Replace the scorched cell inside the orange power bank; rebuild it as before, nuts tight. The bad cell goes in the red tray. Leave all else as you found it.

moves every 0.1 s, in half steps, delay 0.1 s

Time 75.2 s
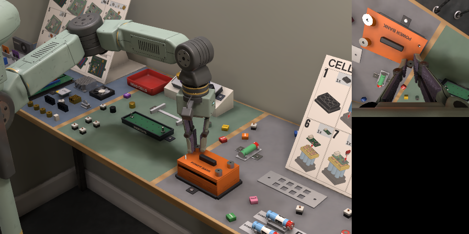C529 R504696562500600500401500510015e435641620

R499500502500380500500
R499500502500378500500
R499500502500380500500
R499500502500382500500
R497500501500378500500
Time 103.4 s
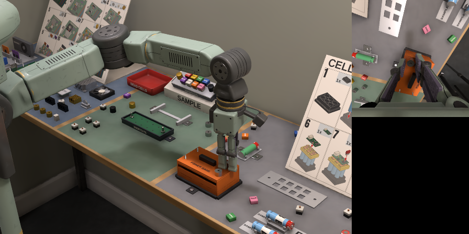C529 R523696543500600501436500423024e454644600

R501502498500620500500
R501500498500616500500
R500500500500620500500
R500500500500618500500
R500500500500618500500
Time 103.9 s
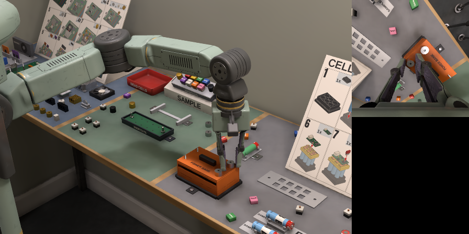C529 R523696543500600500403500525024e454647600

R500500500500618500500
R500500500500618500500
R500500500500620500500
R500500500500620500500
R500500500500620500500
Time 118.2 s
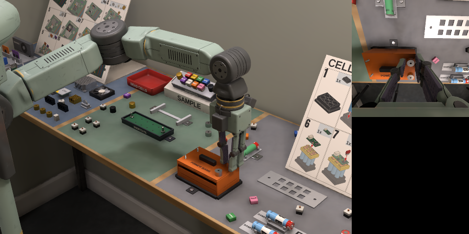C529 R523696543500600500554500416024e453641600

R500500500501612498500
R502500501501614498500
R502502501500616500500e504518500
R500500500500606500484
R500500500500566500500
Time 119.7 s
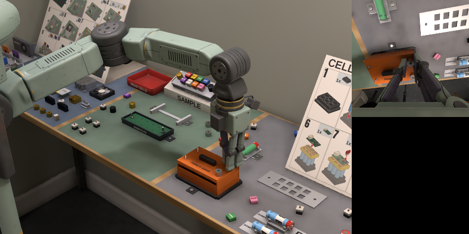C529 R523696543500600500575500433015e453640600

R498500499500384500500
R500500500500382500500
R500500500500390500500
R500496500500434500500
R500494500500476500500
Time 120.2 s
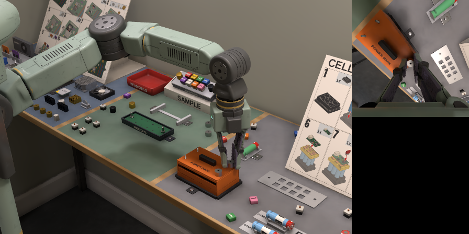C529 R523696543500600500596500529015e452636599

R500494500
hold
hold
hold
R500504500
R500508500500500500510
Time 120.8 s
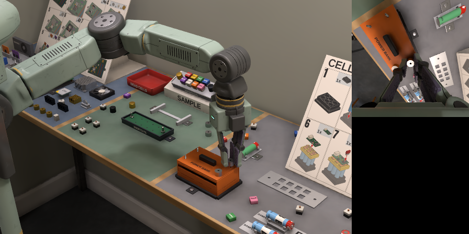C529 R523695543500600500594500533015e452635599

R500506500500502500508
R500502500500510500500
R500500500500550500500
R500500500500592500500
R500500500500612500500e505526504
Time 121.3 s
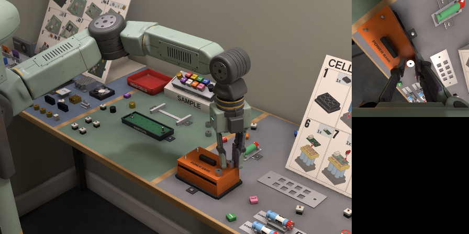C529 R523696543500600500600500507023e452637600

R500500500500612500500
R500500500500614500500
R500500500500614500500
R500500500500614500500
R502500501500616500500
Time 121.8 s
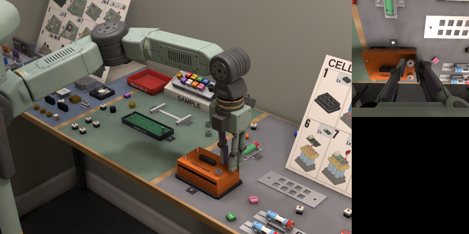C529 R523696543500600500554500416023e453642600

R502500501500614500500
R500502500500612500500
R500500500500614500500
R500500500500608500485
R500500500500568500500
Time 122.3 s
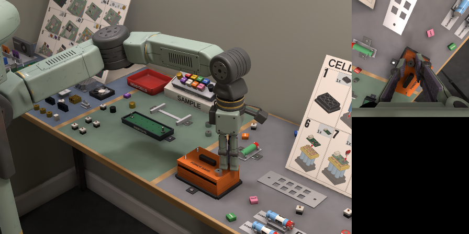C529 R523696543500600500452500412023e454645600

R500500500500518500500
R500500500500458500500
R500500500500410500500
R500500500500388500500
R500500500500384500500e501494498
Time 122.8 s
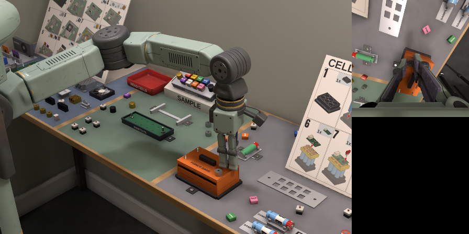C529 R523696543500600500475500403016e453643600

R500500500500384500500
R498500499500384500500
R498500499500382500500
R500500500500386500500
R500500500500384500500
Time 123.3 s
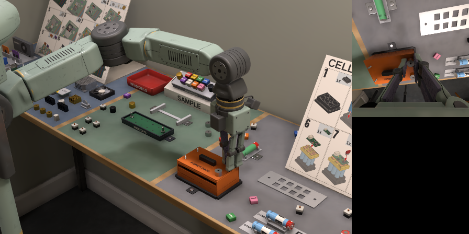C529 R523696543500600500574500433016e453640600

R500500500500382500500
R500500500500382500500
R500500500500392500500e498492499
R501496498500434500500
R500494500500476500500
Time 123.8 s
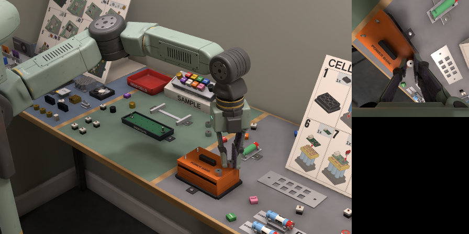C529 R523696543500600500596500529016e452637599

R500494500
hold
hold
hold
R500504500
R500508500500502500510
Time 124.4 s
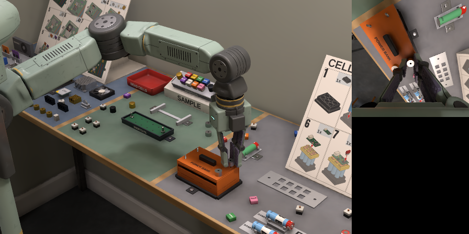C529 R523695543500600500594500533016e452637599

R500506500500502500508
R500502500500512500500
R500500500500550500500
R500500500500592500500
R500500500500610500500
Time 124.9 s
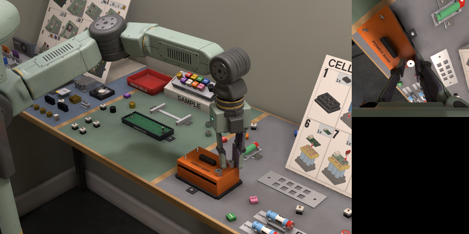C529 R523696543500600500600500507024e453638600

R499500502500614500500
R499500502500616500500
R500500500500614500500
R501500498500614500500
R502500501500614500500
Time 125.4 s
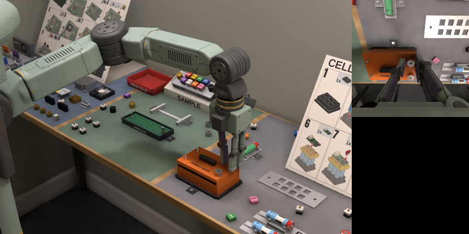C529 R523696543500600500555500416024e453642600

R502500501500616500500
R500500500500616500500
R500500500500616500500
R500500500500606500484
R500500500500570500500
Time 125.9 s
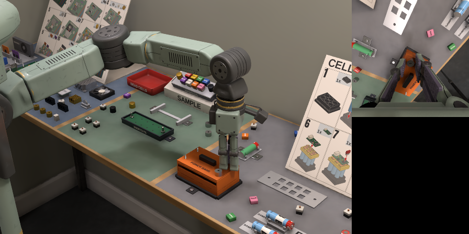C529 R523696543500600500452500412024e454644600

R500500500500520500500
R500500500500458500500e499506502
R500500500500408500500
R500500500500388500500
R500500500500384500500
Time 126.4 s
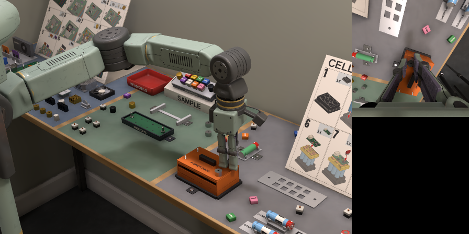C529 R523696543500600500476500403016e454644600

R498500499500384500500
R498500499500386500500
R500500500500384500500
R500500500500386500500
R500500500500386500500
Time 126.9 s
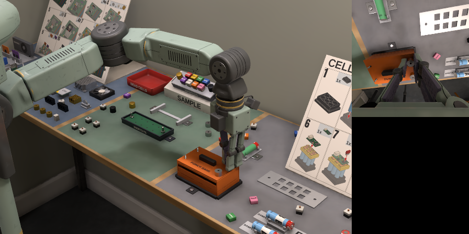C529 R523696543500600500575500434015e453640600

R500500500500384500500
R500500500500382500500
R501500498500392500500e499492497
R500496500500430500500
R500494500
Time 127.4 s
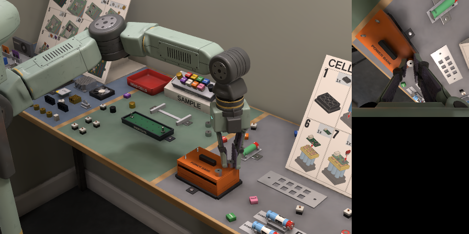C529 R523696543500600500596500529015e452637600

R500494500
R500498500500500500500
hold
R500500500
R500496500
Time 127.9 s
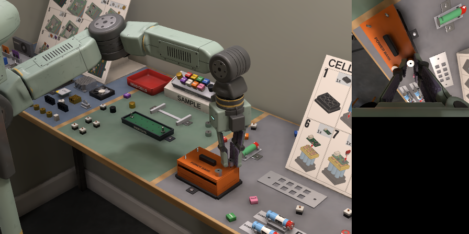C529 R523695543500600500594500533015e452637600

R500484500
R499472502500508500500
R492472520500542500500
R483480543500580500500
R473490567499598502500
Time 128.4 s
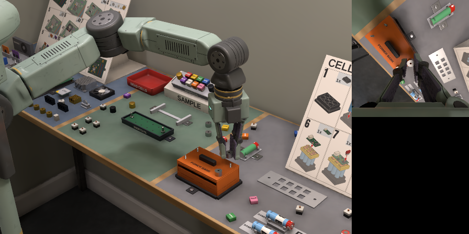C529 R521689547501600500600499503015e450635603

R467498584499604502500
R463502593500604500500
R461506592500602500500
R462512590502602501500
R464520591502602501500
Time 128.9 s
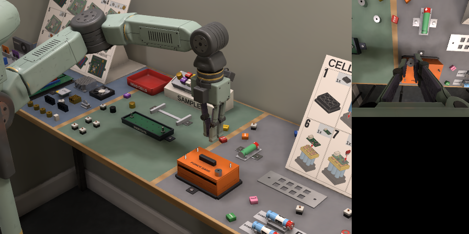C529 R511690572500600500559500419015e435640620

R465530589501602503500e447538548
R466536586499602502500e446544545
R468538582500602500500
R469540578500602500500
R476546560502600501500
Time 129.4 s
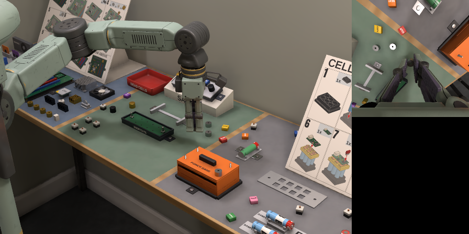C529 R502700595500600500468500405015e420650631

R485548539502594501500
R493542519500560500500
R498534506
R500518500
hold
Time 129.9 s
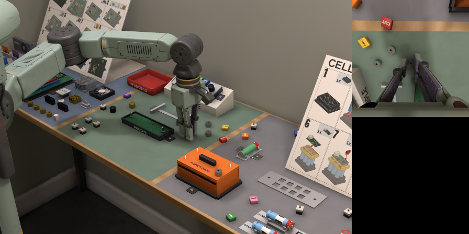C529 R500710600500600500429500429016e416656634

hold
hold
R500500500500500500511
hold
hold
hold
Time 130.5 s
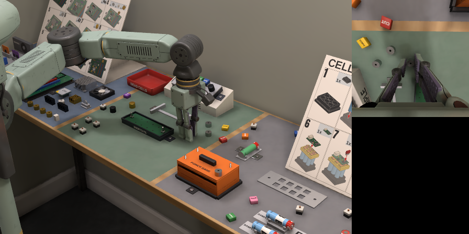C529 R500710600500600500429500429026e416656634

hold
hold
R500490500
R500472500
R502458490500522500500
R507456472500562500500
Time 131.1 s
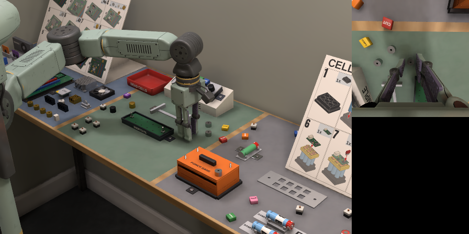C529 R500706600500600500428500431027e417653633

R513458451500588500500
R517458429500598500500e544490476
R521458416500598500500e550488470
R521460409500598500500e551458462
R522466406500598500500e554456457
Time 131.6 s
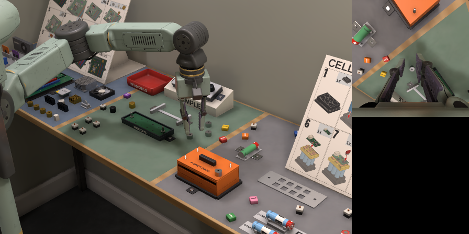C529 R504694583500600500400500507027e428646626

R521478403500598500500
R522490401498600499500
R524498402500598500500
R523500404500596500500
R523502404498598499500
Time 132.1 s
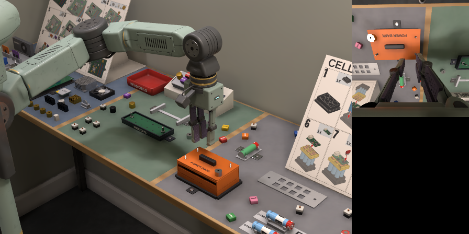C529 R510690556500600501445499584027e444645612

R521502416498596499500
R516500431500594500500
R513500445500590500500
R508502464499576497500
R504502480499552497500
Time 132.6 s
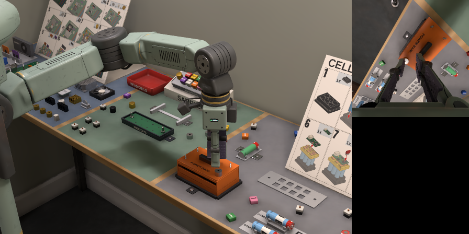C529 R515690537500600500529500596027e454646601

R501500492500526500500
hold
hold
hold
hold
R502508501
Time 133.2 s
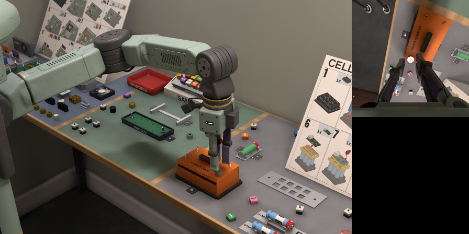C529 R515690535500600500546500589027e454646600

R502518501500498500500
R500528500
R500532500
R500520500
R500506500
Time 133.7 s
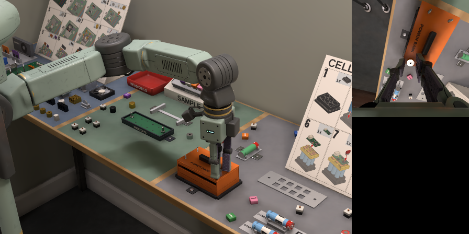C529 R515697535500600500545500589027e454649600

hold
R500500500500500500481
hold
hold
hold
hold
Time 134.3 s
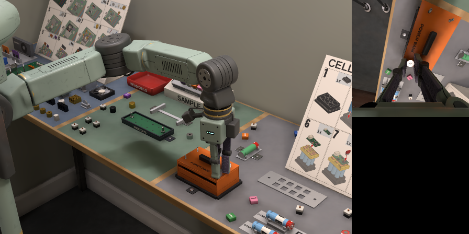C529 R515697535500600500545500589016e454649601

hold
hold
hold
R500500500500450500500
R500500500500400500500e500498500
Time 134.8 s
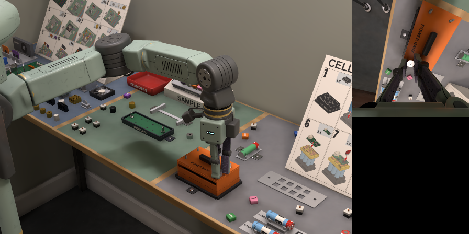C529 R515697535500600500531500595015e454649601

R500500500500384500500
R500500500500382500500
R500500500500382500500
R500500500500382500500
R500500500500380500500
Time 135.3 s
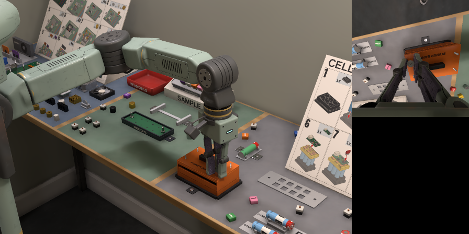C529 R515697535500600500428500570015e454647601

R499500502500382500500
R499500502500382500500e501494498
R499500502500380500500
R500500500500380500500
R500500500500382500500
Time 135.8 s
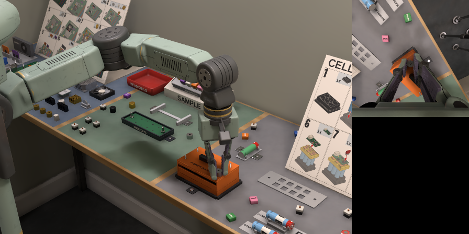C529 R515697535500600500406500466015e453644601

R499500502500380500500
R499500502500380500500
R499500502500382500500
R500500500500382500500
R500500500500380500500
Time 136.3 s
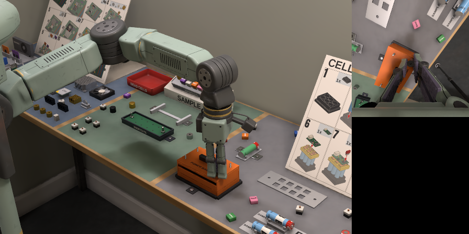C529 R515697535500600500491500400015e452639600

R500500500500382500500
R498500499500380500500e496486499
R498500499500380500500
R500500500500382500500
R500500500500380500500
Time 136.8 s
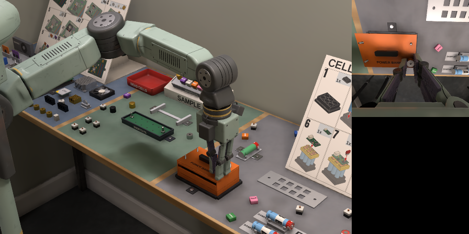C529 R515696535500600500585500447015e451634600

R500500500500380500500
R500500500500390500510
R500500500500432500508
R500500500500486500500
R500500500500548500500
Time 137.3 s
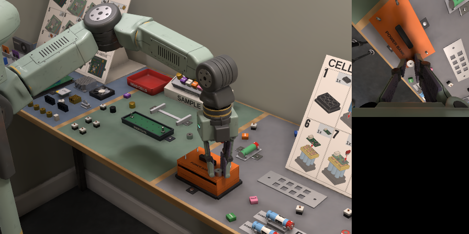C529 R515696535500600500598500518023e450630598

R500500500500594500500
R500500500500614500500
R499500502500618500500
R500500500500618500500
R502500501500620500500
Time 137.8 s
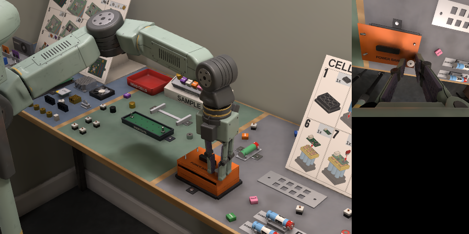C529 R515696535500600500568500426023e452635600

R502500501500620500500
R500500500500618500500
R500500500500618500500
R500500500500618500500
R500500500500618500500
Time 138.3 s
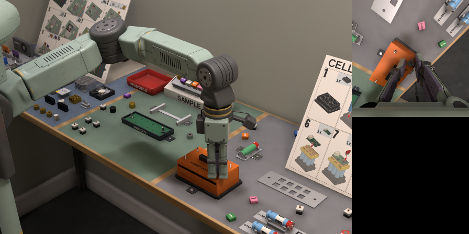C529 R515696536500600500463500407023e453640600

R501500498500618500500
R501500498500618500500
R500502500500616500500
R500500500500618500500e504518500
R500500500500618500500
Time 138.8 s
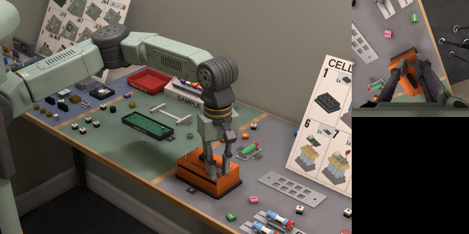C529 R515696535500600500400500491023e454645601

R500500500500620500500
R501500498500620500500
R501500498500620500500
R500500500500618500500
R497500501500620500500
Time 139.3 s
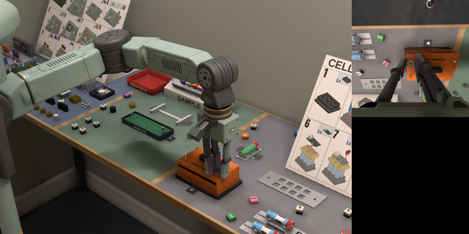C529 R515696535500600500450500587023e454647601

R498500499500616500500
R500500500500618500500
R500500500500612500485
R500500500500572500500
R500500500500522500500
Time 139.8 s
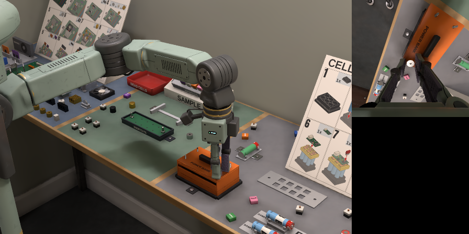C529 R515696535500600500542500591019e454649601

R500500500500456500500e499508502
R500500500500406500500
R500500500500386500500
R500500500500380500500
R500500500500378500500
